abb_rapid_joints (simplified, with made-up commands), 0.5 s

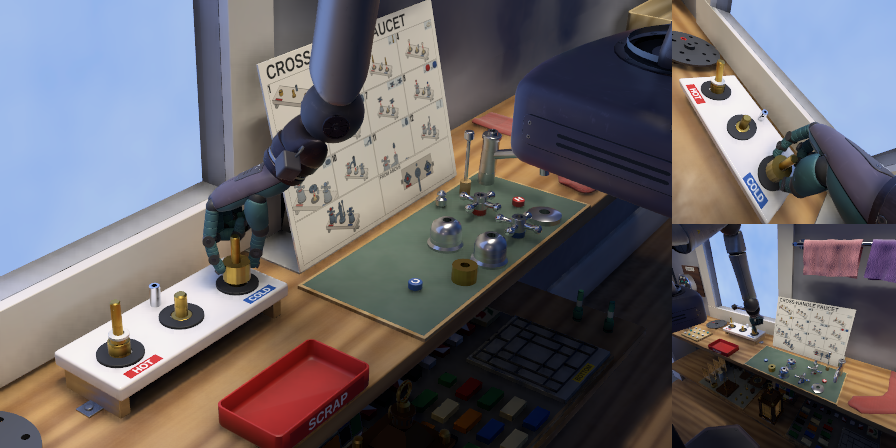R joints -17 75 -4 95 -38 -31 24, 528 185 86, -4 8 -100, 83 56 1, 10, tips 0 30 125, 29 64 126, 6 45 69, -10 41 62, -22 41 56. Torso joints 869. Base. Camera -370 872 734, 64 -61 -47, -69 -73 1
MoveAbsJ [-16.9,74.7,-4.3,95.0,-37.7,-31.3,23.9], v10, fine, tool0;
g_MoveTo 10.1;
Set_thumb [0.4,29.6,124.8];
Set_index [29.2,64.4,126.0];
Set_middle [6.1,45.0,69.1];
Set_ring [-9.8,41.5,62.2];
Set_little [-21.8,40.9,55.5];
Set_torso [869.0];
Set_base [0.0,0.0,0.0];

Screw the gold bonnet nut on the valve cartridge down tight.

MoveAbsJ [-17.0,74.7,-4.4,95.0,-37.6,-31.3,23.9], v10, fine, tool0;
g_MoveTo 2.4;
Set_thumb [19.3,35.4,121.6];
Set_index [15.8,59.5,123.6];
Set_middle [6.1,45.0,68.3];
Set_ring [-9.9,41.5,62.4];
Set_little [-21.5,40.9,55.5];
Set_base [0.0,-0.1,0.0];
